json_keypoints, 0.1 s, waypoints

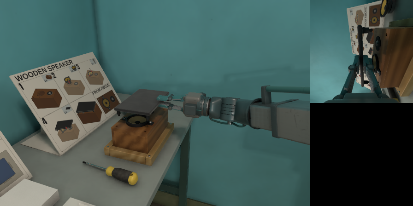R 685 -389 161, 100 1 -2, -2 0 -100, 9. Base. Camera 438 286 466, 34 -85 -40, -93 -37 -1
{"arm": {"points": [564.7, -390.0, 163.8, 684.9, -389.3, 175.8, 684.3, -389.4, 147.0]}, "base": [0.0, 0.0, 0.000]}

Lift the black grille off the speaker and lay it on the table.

{"arm": {"points": [559.7, -442.6, 185.3, 680.1, -441.9, 183.8, 678.1, -441.8, 163.9]}, "base": [0.0, 0.2, 0.000]}
